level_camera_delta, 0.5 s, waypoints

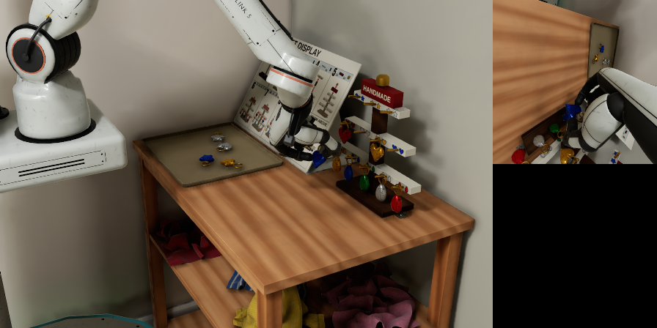R 161 584 1302, 68 67 30, -67 39 64, 19, tips 24 38 155, 24 94 156, 9 63 91, -14 59 82, -31 58 74. Camera 726, -1 42 91, 100 1 0

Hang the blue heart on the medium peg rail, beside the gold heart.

R610485464524511473485t500503499i501496499m500500500r500500500l501500501
